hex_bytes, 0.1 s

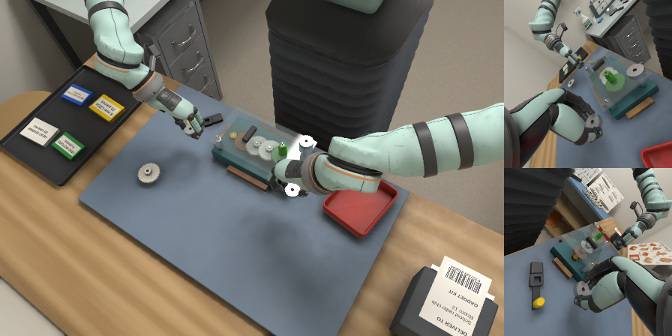R -197 653 481, 0 100 0, 86 0 -50, 20, tips 12 23 104, 18 57 105, 3 55 105. L 13 634 315, 0 100 0, 90 0 -43, 21, tips 13 -22 104, 18 -56 105, 3 -55 105. Base. Camera 1558, -8 86 50, 100 10 0

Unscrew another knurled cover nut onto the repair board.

7F97CC8608047F58CBED98008008008008008008008008007D581983A7FD805728EBF800800800800800800800800800800800800
